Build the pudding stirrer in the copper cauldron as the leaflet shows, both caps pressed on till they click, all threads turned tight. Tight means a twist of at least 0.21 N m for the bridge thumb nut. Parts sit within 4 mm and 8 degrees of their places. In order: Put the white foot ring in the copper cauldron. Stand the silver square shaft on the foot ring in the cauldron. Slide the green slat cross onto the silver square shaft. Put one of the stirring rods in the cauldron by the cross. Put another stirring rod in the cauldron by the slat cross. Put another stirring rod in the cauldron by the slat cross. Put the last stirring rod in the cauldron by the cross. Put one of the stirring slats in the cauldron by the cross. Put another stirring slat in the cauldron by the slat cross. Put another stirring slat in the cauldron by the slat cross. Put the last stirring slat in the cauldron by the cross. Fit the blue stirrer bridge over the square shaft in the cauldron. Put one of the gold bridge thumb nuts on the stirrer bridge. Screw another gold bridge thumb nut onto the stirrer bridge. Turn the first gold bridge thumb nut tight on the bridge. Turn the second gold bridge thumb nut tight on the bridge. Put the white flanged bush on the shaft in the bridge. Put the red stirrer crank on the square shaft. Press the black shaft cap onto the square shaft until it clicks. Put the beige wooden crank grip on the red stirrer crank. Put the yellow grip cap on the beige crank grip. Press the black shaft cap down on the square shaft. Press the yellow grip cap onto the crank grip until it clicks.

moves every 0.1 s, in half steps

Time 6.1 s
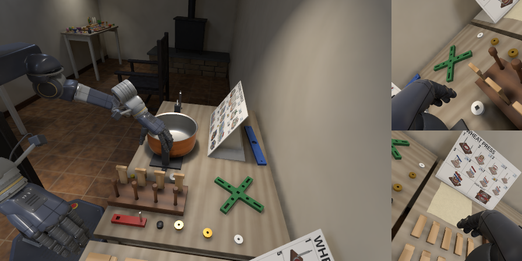C535 R434614310500600500596500472096t515488623i521606624m504606625r487607622l472604602e355607281 L468630406500600500404500528096t515512623i521394624m504394625r487393622l472396602e418624472

R498498501 L498498501
L498490501
L498480501
L498460501
L498440501
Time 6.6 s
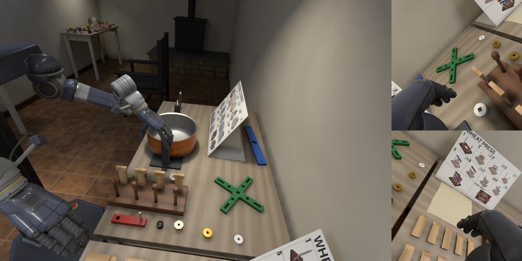C535 R434614310500600500596500472096t515488623i521606624m504606625r487607622l472604602e355607281 L468623406500600500404500528096t515512623i521394624m504394625r487393622l472396602e420621471

L497440499
L497456499
L498476501
hold
L497498502
hold
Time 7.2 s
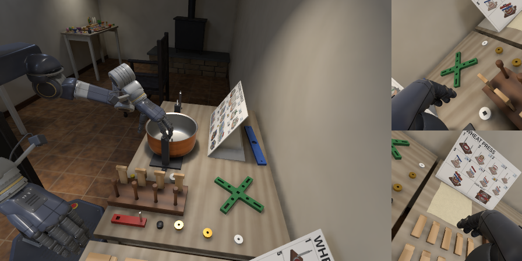C535 R434614310500600500596500472096t515488623i521606624m504606625r487607622l472604602e355607281 L468615406500600500404500528096t515512623i521394624m504394625r487393622l472396602e423615469

L498498501
hold
B501500501
B506502505
B514505512
B524509520
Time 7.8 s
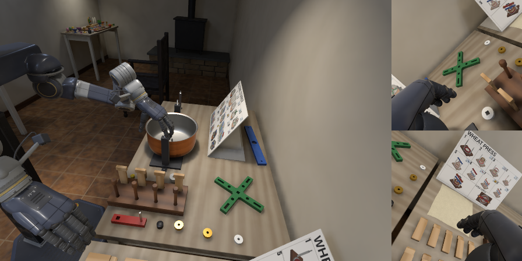C535 R437614312500600500596500473096t515488623i521606624m504606625r487607622l472604602e360607282 L470614408500600500404500527096t515512623i521394624m504394625r487393622l472396602e425614471

B533513528
B541516534
B546518539
B550519543
B552520545
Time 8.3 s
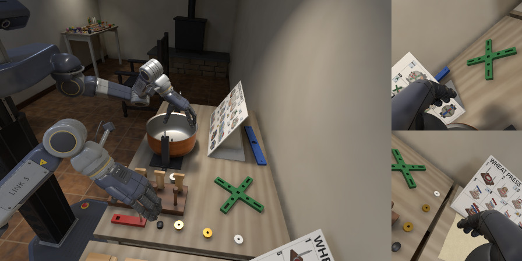C535 R470615329500600500599500485096t515488623i521606624m504606625r487607622l472604602e401607291 L491615428500600500401500515096t515512623i521394624m504394625r487393622l472396602e439615487

B552521544
B550520543
B547519540
B542516536
B535513530
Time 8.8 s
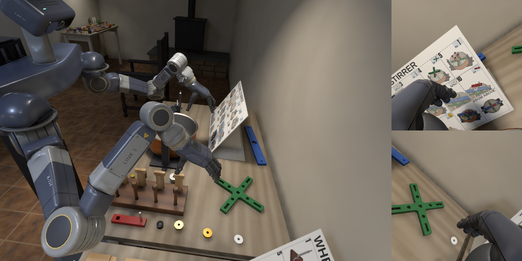C535 R509614358500600500600500501096t515488623i521606624m504606625r487607622l472604602e446607309 L514615460500600500400500499096t515512623i521394624m504394625r487393622l472396602e453614509

B527510524
B518507516
B508503507
hold
hold
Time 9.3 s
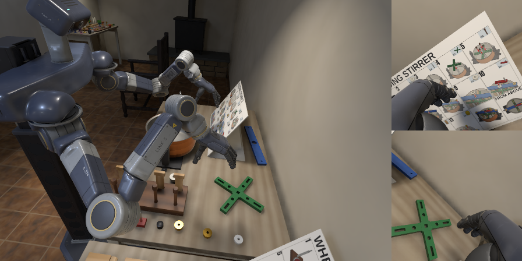C535 R523614372500600500600500508096t515488623i521606624m504606625r487607622l472604602e460607316 L521615473500600500400500492096t515512623i521394624m504394625r487393622l472396602e456615516

hold
hold
hold
hold
hold
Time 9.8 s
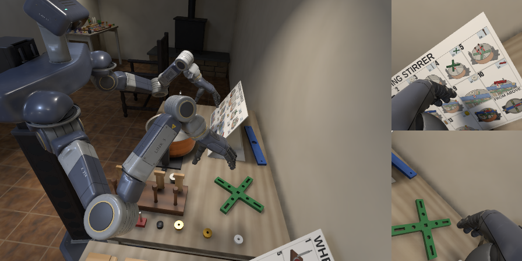C535 R523614371500600500600500508096t515488623i521606624m504606625r487607622l472604602e460607316 L522615472500600500400500492096t515512623i521394624m504394625r487393622l472396602e457614516

hold
hold
hold
R498494501 L498494501
R498482501e501484502 L498482501e502484499
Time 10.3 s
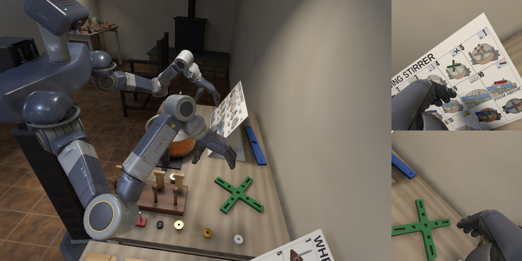C535 R523613371500600500600500508096t515488623i521606624m504606625r487607622l472604602e460607316 L521614472500600500400500492096t515512623i521394624m504394625r487393622l472396602e457614516

R498468501e501468502 L497468499e500468500
R497454499e501458502 L497454499e502458499
R496446500e504452502 L497446499e505452497
R498452501e504454502 L498452501e503454498
R498460501e501460502 L498460501e500460500
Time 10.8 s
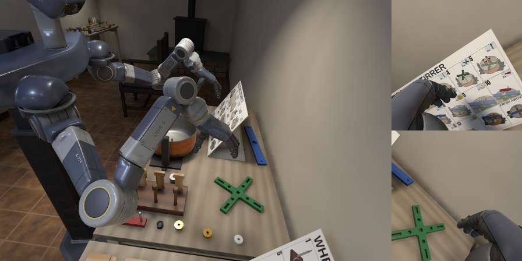C535 R523601371500600500600500508096t515488623i521606624m504606625r487607622l472604602e460596316 L521602472500600500400500492096t515512623i521394624m504394625r487393622l472396602e457603516

R497460499e501462502 L498460501e500460500
R497460499e501462502 L498460501e500460500
R497460499e501460502 L496460500e500462500
R498460501e501460502 L496462500e499462498
R498458501e501460502 L498458501e499460498
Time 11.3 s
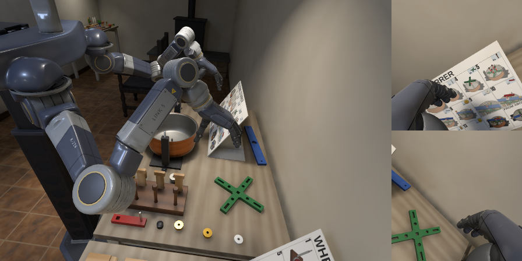C535 R523590371500600500600500508096t515488623i521606624m504606625r487607622l472604602e460585316 L521591472500600500400500492096t515512623i521394624m504394625r487393622l472396602e457592516

R498464501e498462501 L498462501e499462498
R497474499e497470499 L497474499e497472499
hold
hold
hold
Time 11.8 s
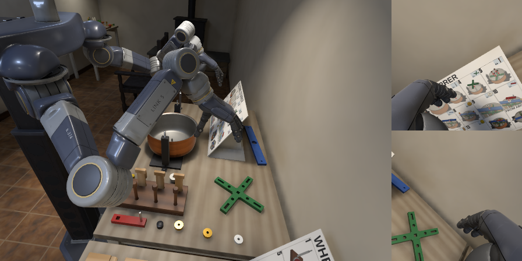C535 R523586371500600500600500508096t515488623i521606624m504606625r487607622l472604602e460579316 L521587472500600500400500492096t515512623i521394624m504394625r487393622l472396602e456586516

hold
R497496502
hold
Ri499500500m500493500r500499500
Ri497500500m500467494r500480501l501492504
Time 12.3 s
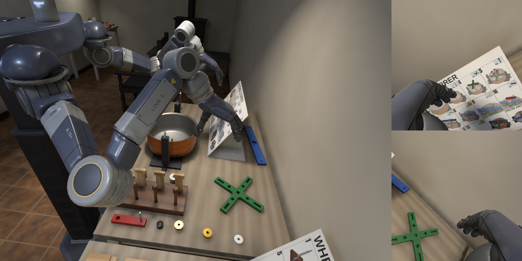C535 R523586371500600500600500508096t515488623i521606624m504602625r487606622l472604602e460579316 L521587472500600500400500492096t515512623i521394624m504394625r487393622l472396602e457586516

Ri495500500m501445473r501448487l503463506 L498498501
Ri495500500m502449457r502437457l507439486
Rm502472461r502458447l506446460
Rm501491478r502486461l505473456
Rm500497491r501499487l501496474
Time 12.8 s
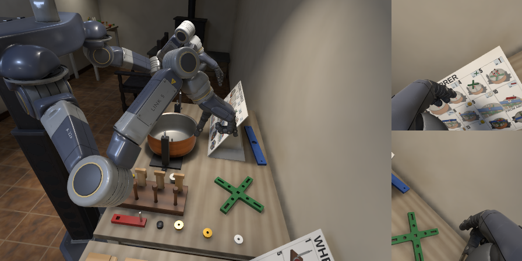C535 R523586371500600500600500508072t515488623i515605624m506544579r490540570l479538567e460579316 L521586472500600500400500492096t515512623i521394624m504394625r487393622l472396602e457586516

Rm500499494r500500498l500500491
Rm500500496r500500498
Rr500500498l500500498
Rr500500498l500500498
Rr500500498
R501506497t500508502i500486502l500501498
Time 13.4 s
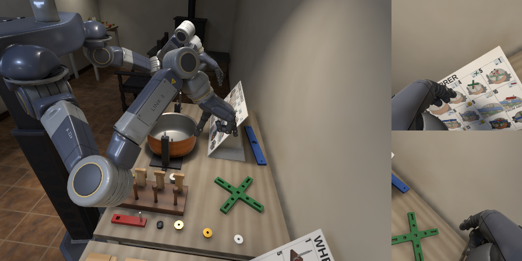C535 R523586371500600500600500508071t515488623i515605624m506543574r490540567l479538561e460579316 L521586472500600500400500492096t515512623i521394624m504394625r487393622l472396602e457586516

R506520490500502500500t500512501i500483498
R513542479t500511501i500485496
R521564469500504500500t500510498i500488486
R528580461500506500500t500509494i501488485
R531588457499508498500t500512486i501493490e465548495
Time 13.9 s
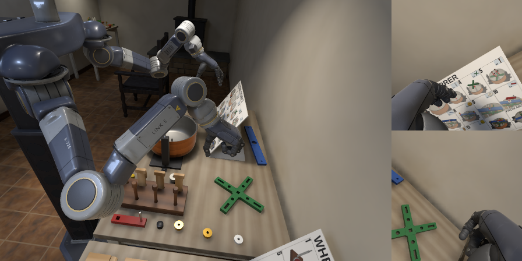C535 R528599365499600500600501505042t515505623i515580612m506543574r490540566l478539560e454588315 L521586472500600500400500492096t515512623i521394624m504394625r487393622l472396602e457586516

R531590457499508498500t501511484i501497495e466544497
R531588457500506500500t501508491i500501499e469542502
R531588457500506500500t500506501i501493497m500500498r500500499l500500498e473540506
R531590457499506498500t500501498i500499499m501500500r500501500l500500499e477536509
R530590460499506498500t499505498i500495499m500500499r500500499e483532510
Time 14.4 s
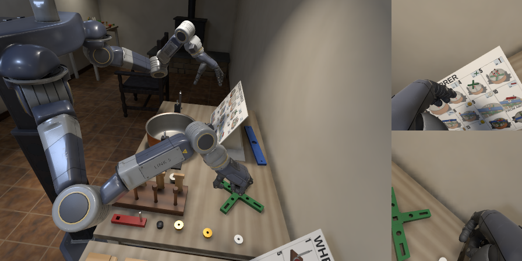C535 R538628351499600500600501498026t516517610i517574607m506543574r490540566l478539559e446599315 L521586472500600500400500492096t515512623i521394624m504394625r487393622l472396602e456586516

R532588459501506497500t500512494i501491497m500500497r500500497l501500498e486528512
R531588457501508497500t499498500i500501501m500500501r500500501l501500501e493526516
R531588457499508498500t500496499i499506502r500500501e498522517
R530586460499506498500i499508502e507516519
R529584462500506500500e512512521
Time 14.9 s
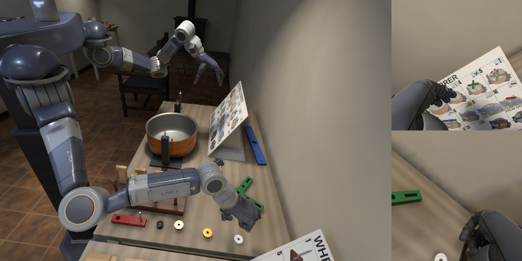C535 R547653339500600500600500492027t516518607i516576608m506543574r490540566l479539560e445605319 L521586472500600500400500492096t515512623i521394624m504394625r487393622l472396602e457586516

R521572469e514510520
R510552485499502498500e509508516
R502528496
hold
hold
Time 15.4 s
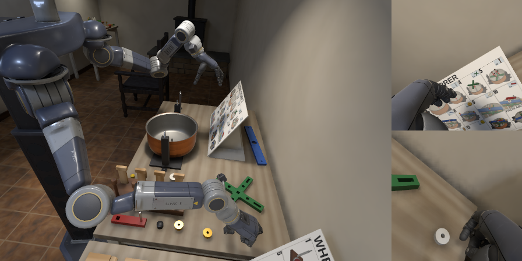C535 R549663336500600500600500490027t516518607i516576607m506543575r490540566l479539560e446607323 L521586472500600500400500492096t515512623i521394624m504394625r487393622l472396602e456586516

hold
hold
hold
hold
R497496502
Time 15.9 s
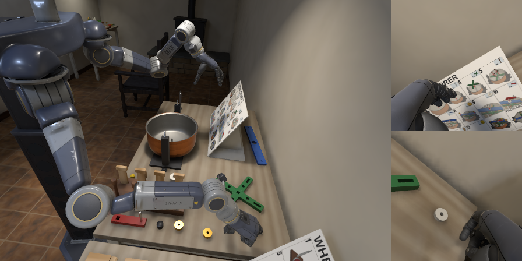C535 R549663336500600500600500490027t516518607i516576607m506543575r490540566l479539560e446607323 L521586472500600500400500492096t515512623i521394624m504394625r487393622l472396602e456586516

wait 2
R498498501
hold
R498494501
R498480501
R497460499
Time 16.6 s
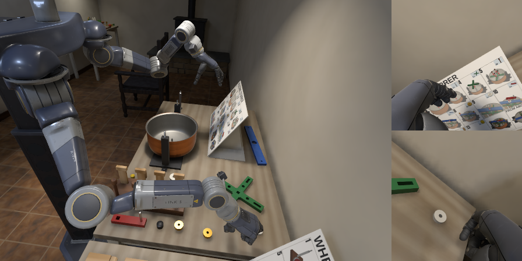C535 R549660336500600500600500490027t516518607i516576607m506543575r490540566l479539560e446607322 L521586472500600500400500492096t515512623i521394624m504394625r487393622l472396602e456586516

R497430499
R498404501
R498392501e517458477
R497388499e521452476
R498390501e521452481
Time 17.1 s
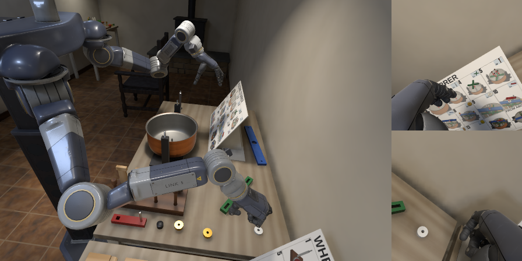C535 R549633336500600499599500490027t516518607i516576607m506543575r490540566l479539560e448598317 L521586472500600500400500492096t515512623i521394624m504394625r487393622l472396602e456586516

R497396502e523454487
R497420502e518462492
R498450501e514474496
R499476503
hold
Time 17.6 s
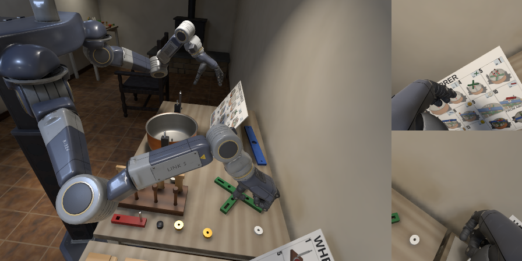C535 R549618336500600499600500490027t516518607i516576607m506543575r490540566l479539560e452590314 L521586472500600500400500492096t515512623i521394624m504394625r487393622l472396602e456586516

hold
hold
R497498499
hold
R496498498
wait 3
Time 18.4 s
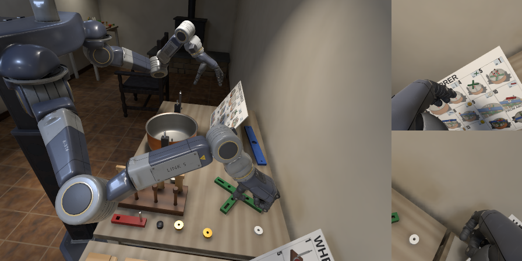C535 R549618336500600500600500490027t516518607i516576607m506543575r490540566l479539560e452590314 L521586472500600500400500492096t515512623i521394624m504394625r487393622l472396602e456586516

B502501505
B508505519
B516509537
R503500510 B521512548
B520513547
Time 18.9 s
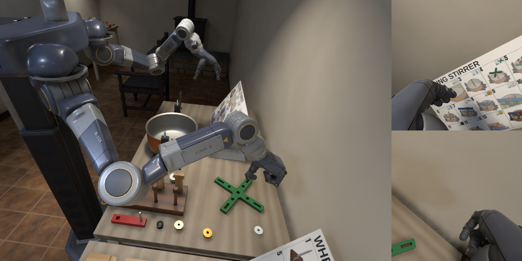C535 R565618361500600500600500502027t516518607i516576607m506543575r490540566l479539560e468590325 L521587493500600500402500481096t515512623i521394624m504394625r487393622l472396602e452586526

B516510536
B508505518
hold
hold
hold
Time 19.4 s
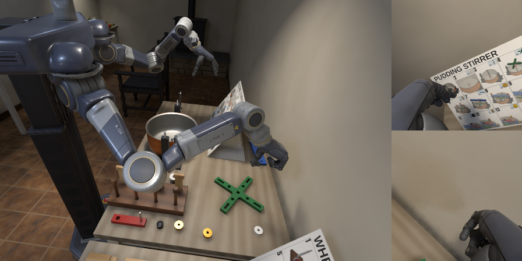C535 R569617370500600500600500506027t516518607i516576607m506543575r490540566l479539560e477590333 L519586500500600500403500476096t515512623i521394624m504394625r487393622l472396602e449586534

hold
R505502509500500500500
hold
hold
R494496497
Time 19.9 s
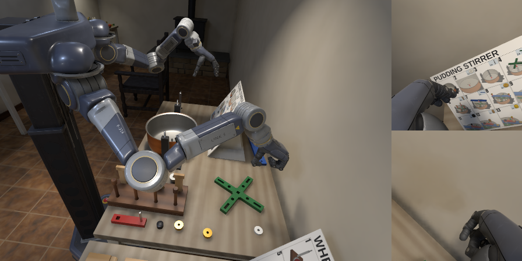C535 R570618371500600500600500506027t516518607i516576607m506543575r490540566l479539560e477590334 L520587502500600500403500476096t515512623i521394624m504394625r487393622l472396602e449586533

hold
R497500499
R500510496
R499524487500502500500
R496546470500506500500
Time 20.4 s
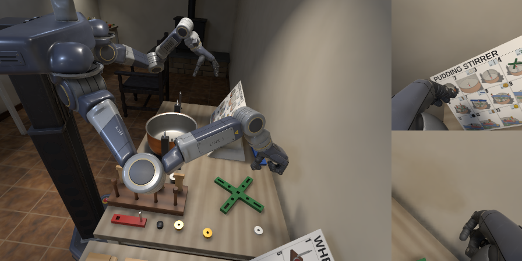C535 R570622369500600500600500505027t516518607i516576607m506543575r490540566l479539560e476592333 L520587501500600500403500476096t515512623i521394624m504394625r487393622l472396602e449586533

R495566452500510500500
R496580445500510500500
R498586444500510500500e471532498
R497586442500510500500e474528499
R498584444499510498500e477528504
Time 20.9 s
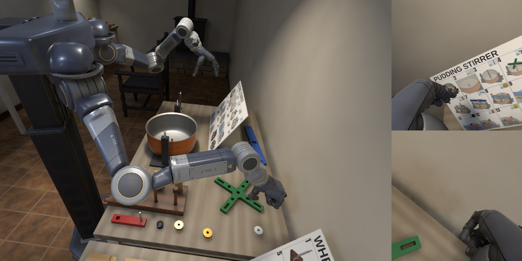C535 R569645353500600500600500496027t516518607i516576607m506543575r490540566l479539560e468601333 L520586501500600500403500476096t515512623i521394624m504394625r487393622l472396602e449586533

R497584446499510498500e482526508
R496580449500510500500e487520510
R496564465e494514510
R496544486499502498500
R496522498499502498500
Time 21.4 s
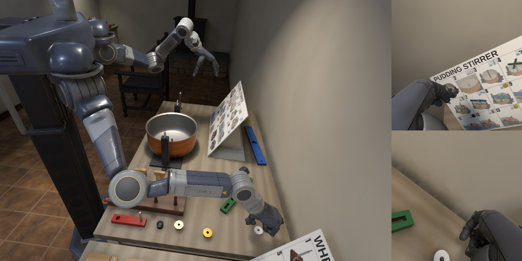C535 R569663344500600500599500490027t516518607i516576607m506543575r490540566l479539560e465606335 L520586501500600500403500476096t515512623i521394624m504394625r487393622l472396602e449586533

R498506501
hold
R498496501
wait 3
R498498504
hold
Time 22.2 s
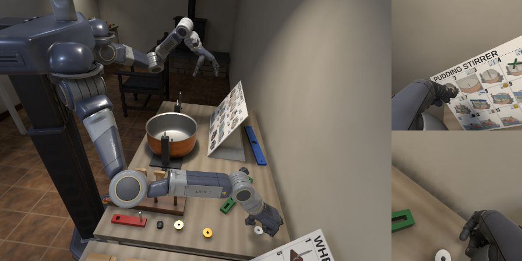C535 R569663344500600500599500489027t516518607i516576607m506543575r490540566l479539560e465607335 L520586501500600500403500476096t515512623i521394624m504394625r487393622l472396602e449586533

hold
hold
R498510501
R498524501
R498536501
R497542502
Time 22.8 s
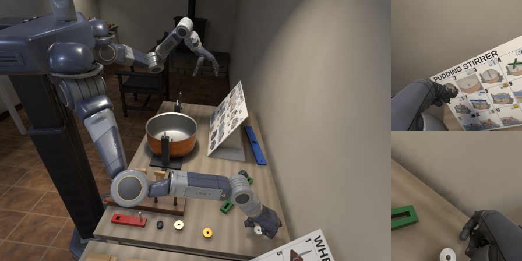C535 R569668344500600500599500489027t516518607i516576607m506543575r490540566l479539560e465608337 L520586501500600500403500476096t515512623i521394624m504394625r487393622l472396602e449586533

R497536502
R498524501
R497510499
hold
hold
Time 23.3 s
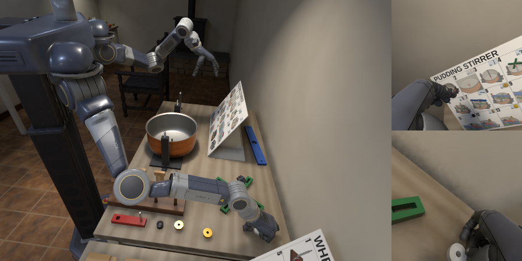C535 R569674345500600500599500489027t516518606i516576607m506543575r490540566l479539560e466609339 L520586501500600500403500476096t515512623i521394624m504394625r487393622l472396602e449586533

Rt500499500
Rt501504500i500496501
Rt501505500
Ri500495500
Ri500495500
Ri501495500
Rt500501500i500495500
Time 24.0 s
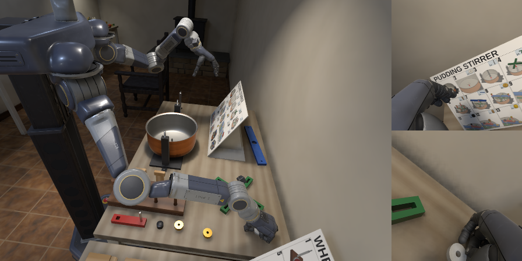C535 R569674344501600500599499489019t517523606i517570607m506543575r490540566l479539560e466609339 L520586501500600500403500476096t515512623i521394624m504394625r487393622l472396602e449586533

Rt499496500i500496500
Ri500496501
Ri500496500
Ri500496500
Ri500495500
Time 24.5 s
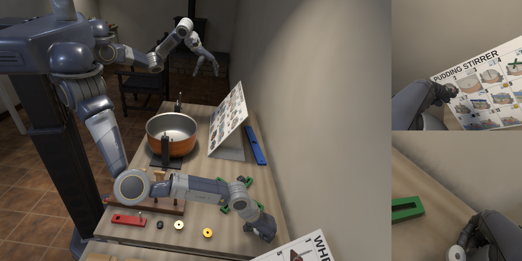C535 R569674344500600500599500489019t516519606i518564607m506543575r490540566l479539560e466609339 L520586501500600500403500476096t515512623i521394624m504394625r487393622l472396602e449586533

hold
Ri500496500
Rt500502500i500499500m500500499l500500499
Rt500504499i500499499m500500497r500500497l500500497
hold
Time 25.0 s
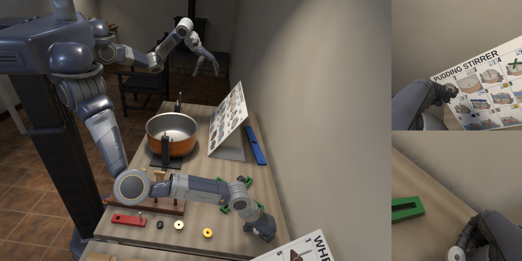C535 R569674344500600500599500489017t516520606i518561607m506543573r490540565l479539559e466609339 L520586501500600500403500476096t515512623i521394624m504394625r487393622l472396602e449586533

Rt501503499i501497499m500500497r500500497
Rt501502500m500500497r500500497l500500498
Rm500500497l500500498
hold
R498500501i500497499m500500497r500501498l500501498
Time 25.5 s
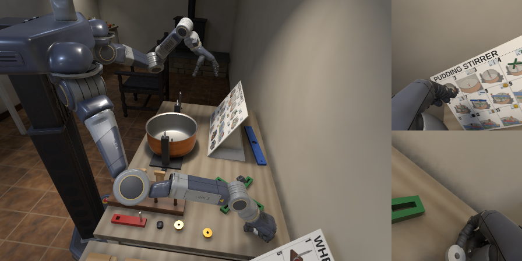C535 R569674344500600500599500489015t517522606i519562607m506543569r490540561l479540555e465609339 L520586501500600500403500476096t515512623i521394624m504394625r487393622l472396602e449586533

R498494501
R498484501
R498472501
R498462501
R498460501e504486486
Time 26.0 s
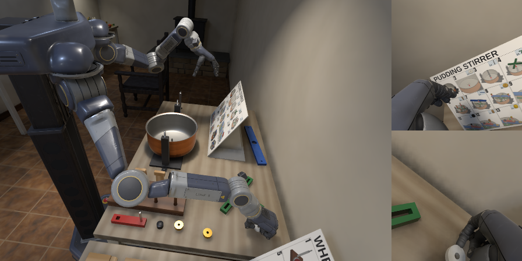C535 R569668345500600500599500489016t517522607i518562608m506543567r490541559l478540554e465609338 L520586501500600500403500476096t515512623i521394624m504394625r487393622l472396602e449586533

R498464501
R497478499
R498492501
hold
hold
hold
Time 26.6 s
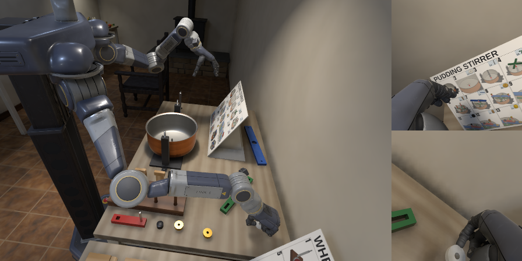C535 R569664344500600500599500489016t517522607i518562608m506543567r490541559l478540554e465607336 L520586501500600500403500476096t515512623i521394624m504394625r487393622l472396602e449586533

Lr500502500
Li501500500m501500500r500520501l501508504
Li502500500r501551487l503537506
Li502500500m502500500r502562458l507561486
Lr502542447l506554460
Lr502516462l505527456
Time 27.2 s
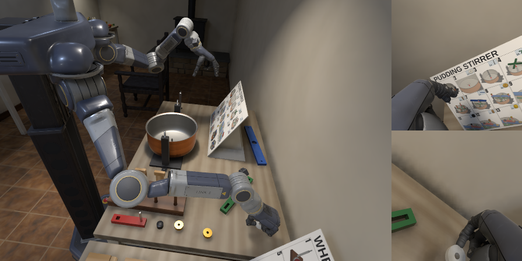C535 R569664344500600500599500489016t517522607i518562608m506543567r490541559l478540554e465607336 L520586501500600500403500476096t515512623i523394624m506394625r489459584l478457590e449586533

Lr501502486l501504474
Lr500500498l500500491
R497496502 L497500502t500496501i501507501m500504500r500499496l500499494
R487492514 L488506507497504499500t500488501i501515501m500512500
R475488528500498500500 L474516515497506499500i500514501m500512500
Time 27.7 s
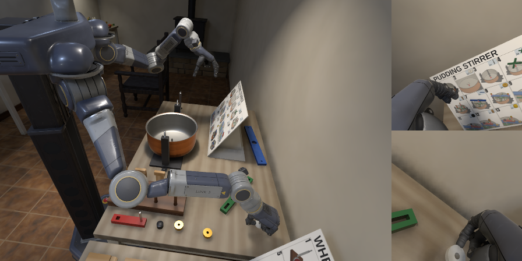C535 R568664346500600500599500489016t517522607i518562608m506543567r490541559l478540554e464608336 L519587502500600499403500477092t515507624i524402626m506399625r490460567l479461560e448587534

R457482553 L453530527495512499500t500487500i500511500m500512500
R442474571500498500500 L438542536492518498500t500489500i500504500m500512500
R436470581500496500500e465524504 L430550543489520497500t500494500i500504500m500505500
R433470585498496501500e472520507 L427554545488520500500t500495500i500504500m500505500
R433470585498496501500e475522512 L426554543488522500500t500490500i500505500m500503500r500500499
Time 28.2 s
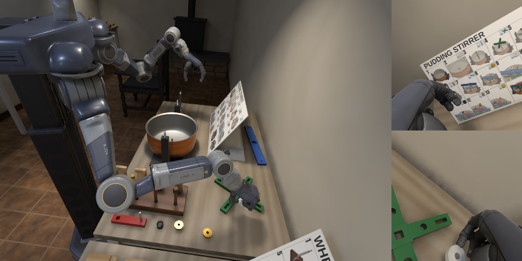C535 R554657365501600499600499492016t517522607i518562608m506543566r490541559l478540554e454614337 L503599511501600491400500493064t515493624i524414626m506413625r490460566l479461559e427603537

R435472584501496502500t499501499m500501500r500501499e479522516 L427554542488522500500t500498500i500502500m500502500r499500500
R434472582501496502500e485520518 L431552540489520502500t500491500i500504500m500505500r500500499l500500499
R434472582e490518519 L439550535491518501500t500503500i500499500m501500500r500500501l500501500
R434472582500496500500e498516520 L462542522496512500500t500503500
R435472584500494500500e504514523 L484532509m500498500l500500501
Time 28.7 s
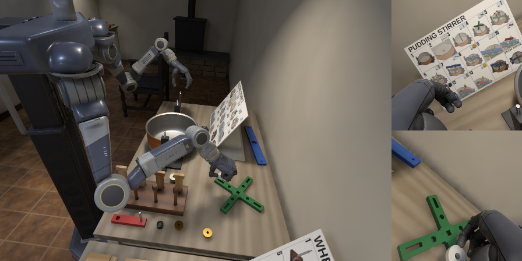C535 R536649388501600500600499495016t516522606i518562608m506544566r490542559l478540554e450620342 L487613521499598483400501510057t515488624i524417626m507416625r490460566l478461559e408617530

R435472584e511510526 L496518500
R434472582499496503500e519508528
R434472582e525506532 L499498498500500500500
R432472583500496500500e530504536
R432472583500496500500e536500539
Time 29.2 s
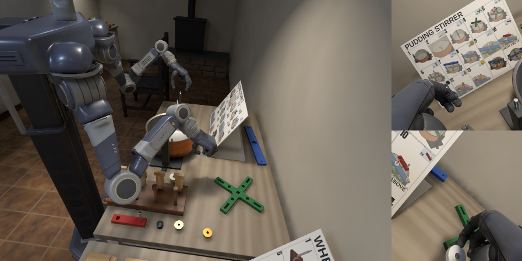C535 R518641411501600499600499499016t516522606i518562608m506544566r490542559l478540554e454623350 L487615521498598483401500510059t515490624i524416626m506416625r490460567l478461560e407618529

R434472582501496502500e543498547
R435476584501496502500e546496556
R433484585500496500500e543496563
R432498583500496500500e534498566
R434514582500496500500e522500566
